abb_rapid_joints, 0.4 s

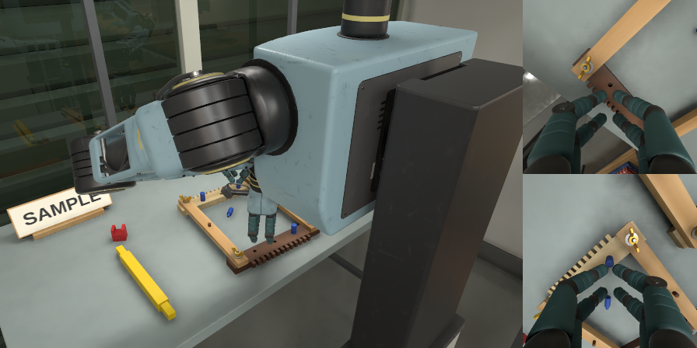R joints 55 26 -71 79 -122 86 6, 507 -120 70, 0 0 -100, -73 -69 0, 4, tips 18 -9 131, 19 11 131, -19 13 131, -19 -11 131. L joints 63 18 -104 118 -124 84 57, 257 -2 71, 1 0 -100, 68 -74 1, 7, tips 19 11 131, 19 -12 131, -19 -12 131, -19 12 131. Torso joints 801. Base. Camera -270 458 641, 65 -56 -50, -65 -76 1
T_ROB_R: MoveAbsJ [54.6,25.7,-70.5,78.9,-121.7,86.0,5.6], vmax, fine, tool0;
T_ROB_R: g_MoveTo 4.4;
T_ROB_R: Set_thumb [18.5,-9.3,131.3];
T_ROB_R: Set_index [18.6,11.3,131.1];
T_ROB_R: Set_middle [-18.6,12.7,130.8];
T_ROB_R: Set_ring [-18.6,-11.2,131.3];
T_ROB_L: MoveAbsJ [62.5,18.5,-103.7,118.2,-124.3,84.0,57.4], vmax, fine, tool0;
T_ROB_L: g_MoveTo 6.5;
T_ROB_L: Set_thumb [18.9,11.1,131.2];
T_ROB_L: Set_index [18.6,-11.7,131.1];
T_ROB_L: Set_middle [-18.6,-12.1,131.0];
T_ROB_L: Set_ring [-18.6,11.9,131.0];
Set_torso [800.7];
Set_base [0.0,0.0,0.0];

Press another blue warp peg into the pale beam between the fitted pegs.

T_ROB_R: MoveAbsJ [54.3,27.5,-70.2,82.2,-121.4,86.9,6.7], vmax, fine, tool0;
T_ROB_R: g_MoveTo 0.0;
T_ROB_R: Set_thumb [18.5,-4.7,131.3];
T_ROB_R: Set_index [18.6,3.8,131.3];
T_ROB_R: Set_middle [-18.6,6.6,131.8];
T_ROB_R: Set_ring [-18.6,-4.8,131.3];
T_ROB_L: MoveAbsJ [63.2,20.0,-103.3,119.8,-123.8,84.3,57.2], vmax, fine, tool0;
T_ROB_L: g_MoveTo 0.0;
T_ROB_L: Set_thumb [19.0,4.6,131.2];
T_ROB_L: Set_index [18.6,-3.9,131.2];
T_ROB_L: Set_middle [-18.6,-4.4,131.0];
T_ROB_L: Set_ring [-18.6,4.1,131.0];
Set_base [0.0,0.1,0.0];
